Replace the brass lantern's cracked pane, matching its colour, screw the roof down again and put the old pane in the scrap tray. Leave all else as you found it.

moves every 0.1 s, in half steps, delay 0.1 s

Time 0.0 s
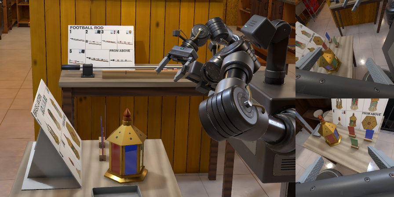C516 R520612708442562448435503576110e603599782 L536599614472551582591541506110e544583500

hold
R494500494492498495500 L487500499496498493500
R487502487481498488500 L468500494488494481500
R471506473465494477500 L444506490481484469500
R457510461446492466500 L429514485477472463500
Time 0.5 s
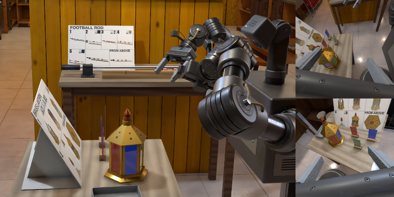C516 R518612706447560440434516574110e599601783 L531599613475559577595531507110e543581502

R443508446430492452500 L429522481479464466500
R432508432418494440496 L442526479484462475500
R429506417420502432500 L455528476491462482500
R428506408431510427495 L461532475494462487500e505480511
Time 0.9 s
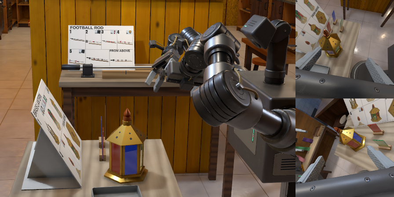C516 R505614694468538413448570549106e582609785 L519604610471572563595515528110e541576508

R436504405447516427500 L459538472494456487500e511474507
R444504410461520430500 L454548465495448484500e516466511
R458502429476520442500 L451552462495440484500e512466516
R472500447484516456493 L450556458497438483500e511464521
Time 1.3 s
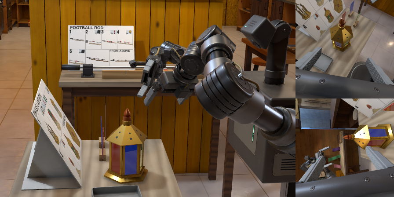C516 R494615677472525407492596528101e561617781 L510612603460577549582507557110e543571510

R479500459491516463500 L458550463496444486500e508466524
R478502457492518460491 L465540467498454489500e508468521
R472504444494526445500 L470536471499462491500e504476521
R468506430493538429491 L468536471499460491500e498482523
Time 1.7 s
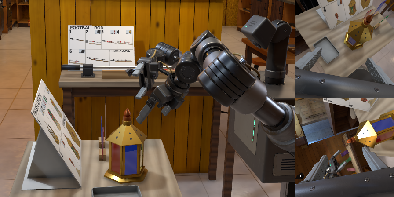C516 R489615668469528409523595521085e548620777 L503621597453581533559502580110e545565514

R468508423496550415500 L469538470499462491500e493488526
R472510425499558408490 L474530474497466492500e497484525
R480508434504566408500 L485520483499478494500e500484519
R487510442508572410492e399380386 L495508492499490498500
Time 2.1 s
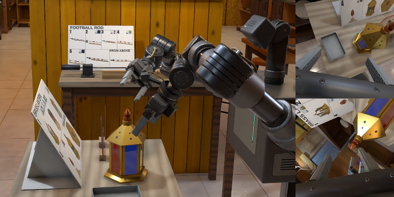C516 R484617654461548422576564501066e524613760 L498627592451585522540500592110e544562518

R494510449513578414500e433340389
R499512456517582418500e466314385
R502510461521584421500e492308373
R503510467524586426500e512320361
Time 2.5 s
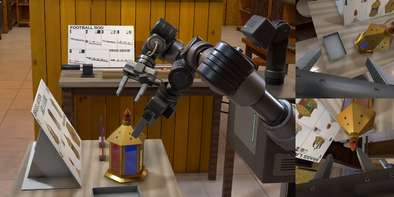C516 R483620645462577450590518460058e515581738 L498627592451584521539500592110e544562518

R503510470529588430500e526336345
R505510474534588434503e536360331
R503506475534582441500e540390329
R502504480530572450500e530430344
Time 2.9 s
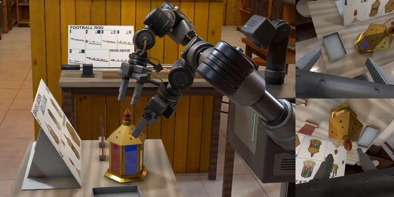C516 R484621639483597485556497417059e520554707 L498627592451584521539500592110e544562518

R500504486523554465497e523462377
R500504493516536476500e513482414
R501502497509520488500 L499500503
hold
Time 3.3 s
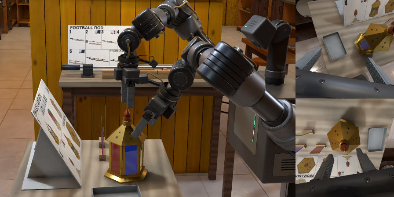C516 R484622637499600500530500405056e523548689 L497627592451584521539500592110e544562518

R502500499
hold
hold
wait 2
R501520502500508500494
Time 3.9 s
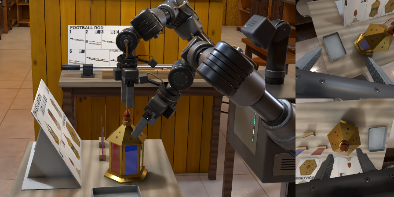C516 R484622637500600500529500404056e523548688 L498627592451584521539500592110e544562518

R502542503500514500484
R502556503
R499550503
R501540502
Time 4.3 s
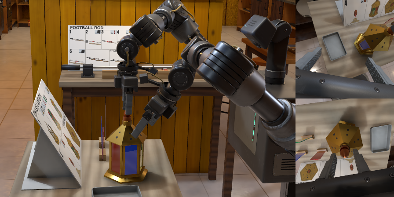C516 R484631638500600500523500403040e519553691 L497627592451584521539500592110e544562518

R502530499
R502518499
hold
hold
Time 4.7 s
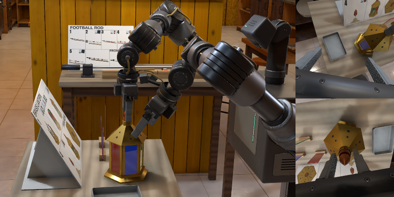C516 R484635637500600500523500403040e516555692 L497627592451584521539500592110e544562518

R501500502499502498460
hold
R500500500500500500500
hold
hold
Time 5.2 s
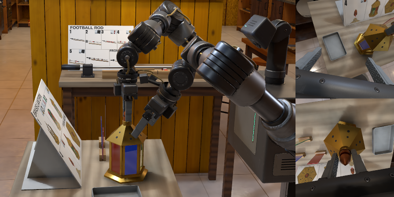C516 R484635637500600500523500403026e516556692 L498627592451584521539500592110e544562518

hold
hold
hold
R501500502500452500500e511488495
R499500503500404500500
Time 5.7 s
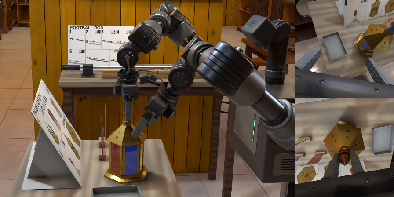C516 R484635637500600500531500405025e517555692 L498627592451584521539500592110e544562518

R499500503500374500500
R499498503500370500500e521478489
R498498501501370502500
R498498501501370502500
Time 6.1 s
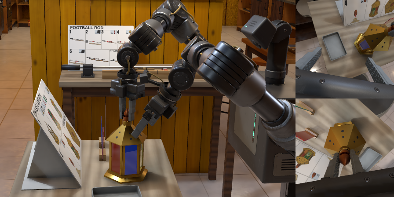C516 R484635637500600500591500460025e521551690 L498627592451584521539500592110e544562518

R498498501501368502500e522478486
R498498501501368502500e514486492
R498498501501370502500
R499498503500370500500e503498501
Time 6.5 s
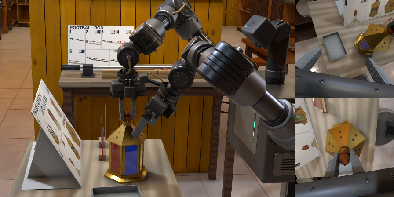C516 R484635637500600500590500544025e523549688 L498627592451584521539500592110e544562518

R498498501500370500500e501498502
R498498501500372500500
R498498501500372500500e501500502
R498498501498370501500
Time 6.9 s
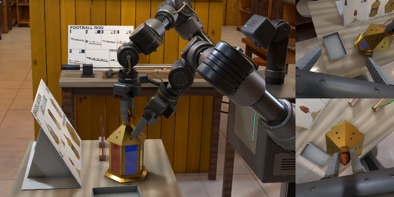C516 R484635637500600500525500597025e524548688 L498627592451584521539500592110e544562518

R498498501498370501500e499502506
R498498501498370501500e499500503
R498498501500370500500e498502504
R500498500500370500500e499500503
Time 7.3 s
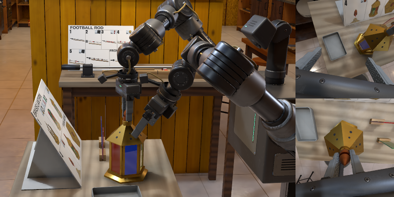C516 R484635637500600500443500582025e524548688 L498627592451584521539500592110e544562518

R500498500500370500500
R500498500500370500500e501500502
R499498503500370500500
R499498503500370500500e498502504
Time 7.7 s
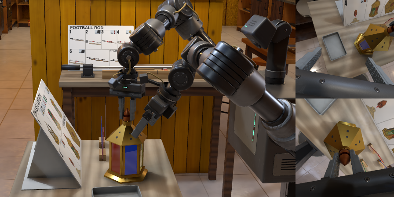C516 R484635637500600500400500509025e524548688 L498627592451584521539500592110e544562518

R499498503500370500500e499500503
R499498503500368500500e498500501
R500498500500370500500
R500498500500380500514
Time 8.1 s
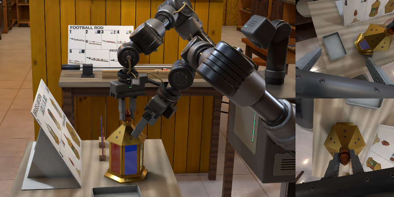C516 R484635637500600500428500430025e524548688 L498627592451584521539500592110e544562518

R500498500500418500508
R501498502500462500500
hold
R498500501500508500500
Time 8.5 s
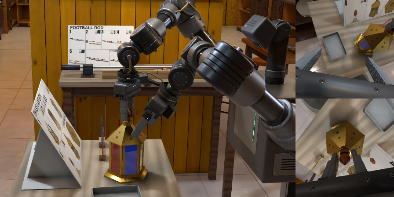C516 R484634638500600500458500409033e526546687 L498627592451584521539500592110e544562518

R498500501500548500500
R500500500500594500500
R502502499500624500500
R500500500500630500500
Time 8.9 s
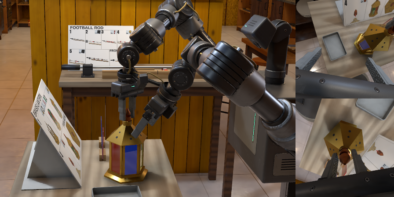C516 R484634638500600500419500441033e523549689 L498627592451584521539500592110e544562518

R500500500500630500500
R500500500500630500500
R500500500500632500500e482518509
R500500500500632500500
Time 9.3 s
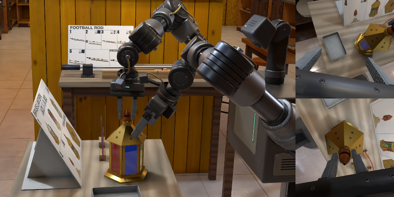C516 R484634638500600500403500524033e519553691 L498627592451584521539500592110e544562518

R500500500500630500500
R502500499500630500500e492510503
R500500500500630500500e498504501
R500498500500632500500e506496499
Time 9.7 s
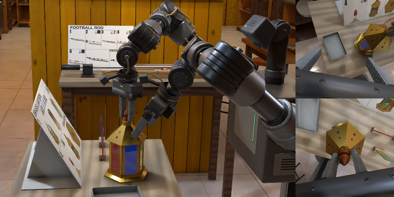C516 R484634638500600500456500590033e517555692 L497627592451584521539500592110e544562518

R500498500500632500500
R500500500500630500500e502496499
R500502500500630500500
R501500502500630500500e505494497
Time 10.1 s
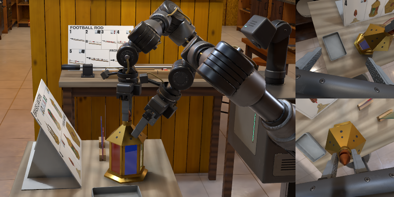C516 R484634638500600500540500592033e517555692 L497627592451584521539500592110e544562518

R503500501500632500500
R501498502500632500500e505494497
R500500500500630500500
R498500501500632500500e504494495
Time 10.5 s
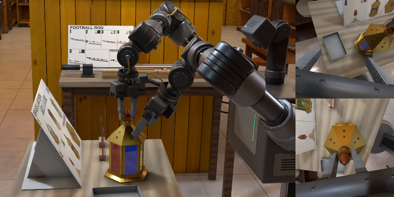C516 R484634638499600500596500528033e517555692 L498627592451584521539500592110e544562518

R502500499500630500500
R500500500500630500500e505494497
R502500499500630500500e500500500
R501500502500624500466e506494499
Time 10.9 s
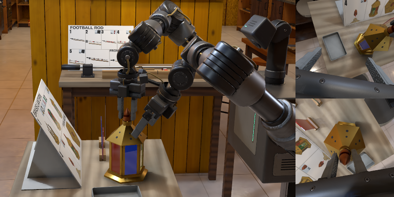C516 R484634638500600500584501445033e517555691 L497627592451584521539500592110e544562518

R500498500500584500500
R500498500500536500500
R498498501500508500500
hold
